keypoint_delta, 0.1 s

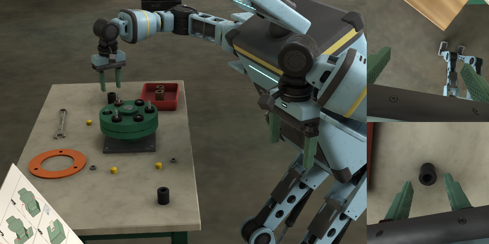R -273 749 1833, 0 100 0, -86 0 -51, 48. L 216 567 1021, 0 100 0, -43 0 90, 110. Base. Camera 817, -1 44 90, 100 2 0

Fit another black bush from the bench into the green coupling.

R499519501 L500500500
